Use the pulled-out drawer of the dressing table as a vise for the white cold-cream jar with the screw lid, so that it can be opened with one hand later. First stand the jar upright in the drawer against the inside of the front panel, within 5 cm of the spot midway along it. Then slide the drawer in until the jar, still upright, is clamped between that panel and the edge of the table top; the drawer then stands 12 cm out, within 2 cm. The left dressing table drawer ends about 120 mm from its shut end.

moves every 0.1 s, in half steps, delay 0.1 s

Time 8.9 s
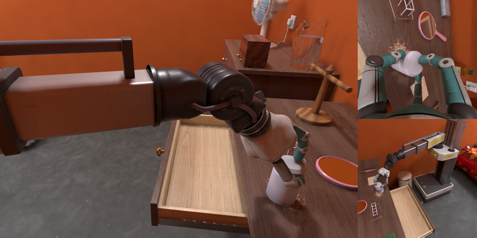C529 R562572341570568521557464427041t500463646i508504641m467523646e496530320

Rt500519494i491495495m521482492
Ri491495496m521481492
Rm520481492
Rm520480492
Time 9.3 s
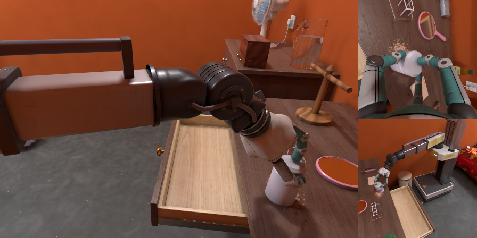C529 R562572341570568521557464427041t500464646i507504641m467523646e496530320

hold
R500492500e500492500
R500478500e502478500
R500466500i492496495m520479491e502466500
R500470500e502468500
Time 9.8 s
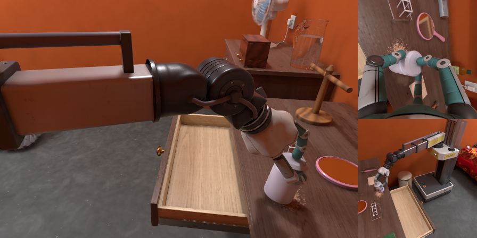C529 R562568341570568521557464427039t500464646i505503641m466523646e495526320

R500484500e502484500
Rt500519494i494497496m520479491
hold
hold
Ri494498497m520478491
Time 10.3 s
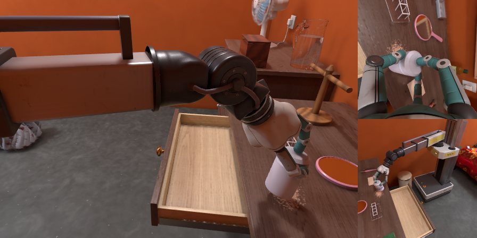C529 R562566341570568521557464427039t500464646i505503640m466522646e495524320

R498498500
R490498510500502500500
R478496523500504498500i495498497m519478491
R465494540500508498500
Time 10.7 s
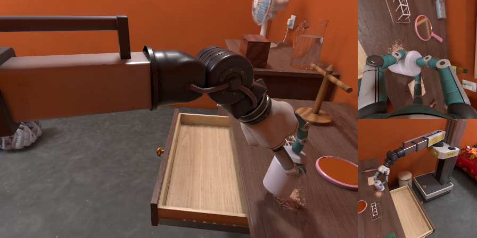C529 R560566343571568520556463426039t500464646i504503640m465522646e493524323

R454492554501510496500
R440492567501512496500i497498498m519478491
R432492575501514494500
R427492580501516494500
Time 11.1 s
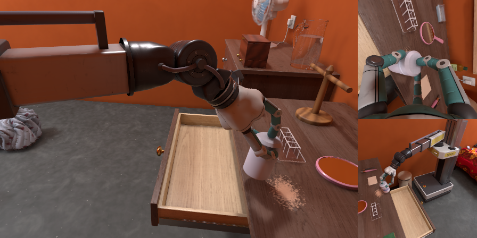C529 R549564355574566514549462421039t500463646i504503640m465521646e481524336

R427490582501516494500
R429490582501516494500i498499499m519477491
R429490582501516494500
R429490582501516494500
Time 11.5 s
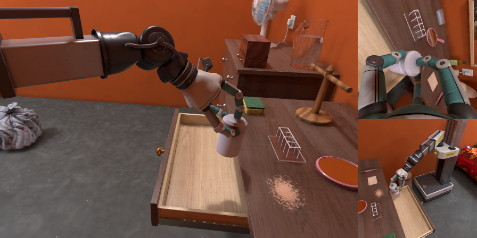C529 R534562372578562505537460416039t500463646i504503640m465521646e466524355

R427490582501514494500
R429490582501514494500i499499500
R431490581501516494500
R437490572501514494500
